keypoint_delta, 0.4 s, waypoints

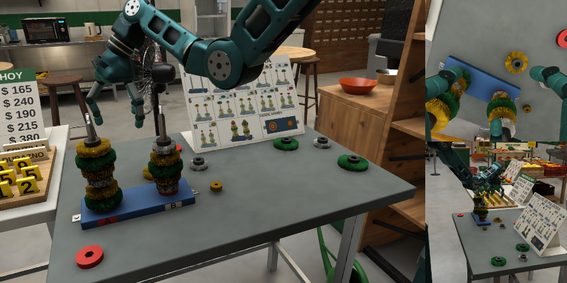R -225 258 706, 0 100 -1, 95 0 31, 101, tips 0 -59 152, 51 30 153, -51 29 152. Base. Camera 452, -1 42 91, 100 2 0

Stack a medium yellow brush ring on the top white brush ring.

R542622541498499492502499510t500500500i500500500m500500500 B500500500
